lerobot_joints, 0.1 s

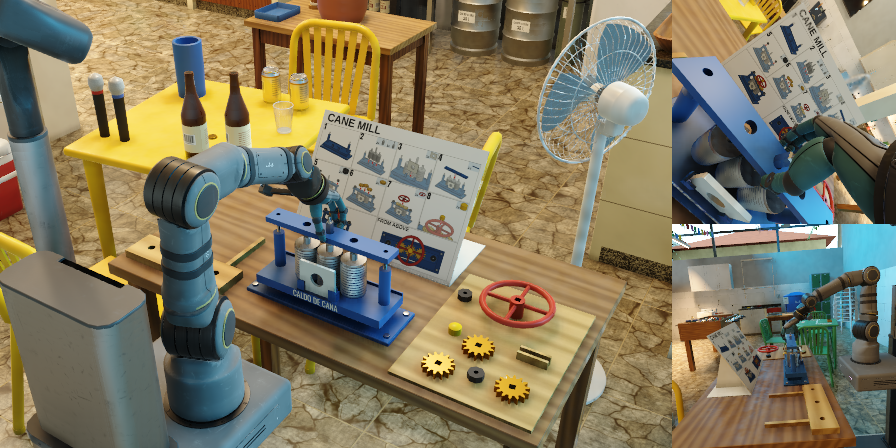R joints -22 -12 -19 125 -23 32 15, 444 -9 168, -1 -15 -99, 100 1 -1, 38, tips 13 13 105, 18 63 105, 4 63 105. Torso joints 474. Base. Camera -652 -720 985, 72 46 -52, 53 -85 0
{"j1.pos": -22.3, "j2.pos": -12.2, "j3.pos": -19.1, "j4.pos": 125.0, "j5.pos": -23.1, "j6.pos": 32.0, "j7.pos": 15.0, "grip.pos": 47, "thumb_x.pos": 13.0, "thumb_y.pos": 12.9, "thumb_z.pos": 104.7, "index_x.pos": 18.2, "index_y.pos": 63.1, "index_z.pos": 105.4, "middle_x.pos": 3.8, "middle_y.pos": 63.3, "middle_z.pos": 105.2, "t1.pos": 473.7, "forward.pos": 0.0, "left.pos": 0.0, "turn_left.pos": 0.0}

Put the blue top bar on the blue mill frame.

{"j1.pos": -22.2, "j2.pos": -12.0, "j3.pos": -19.0, "j4.pos": 125.8, "j5.pos": -23.5, "j6.pos": 30.9, "j7.pos": 15.1, "grip.pos": 28, "thumb_x.pos": 15.6, "thumb_y.pos": 50.0, "thumb_z.pos": 91.8, "index_x.pos": 17.3, "index_y.pos": 39.3, "index_z.pos": 98.3, "middle_x.pos": 4.1, "middle_y.pos": 49.4, "middle_z.pos": 101.1, "t1.pos": 474.0, "forward.pos": 0.0, "left.pos": -0.1, "turn_left.pos": 0.0}
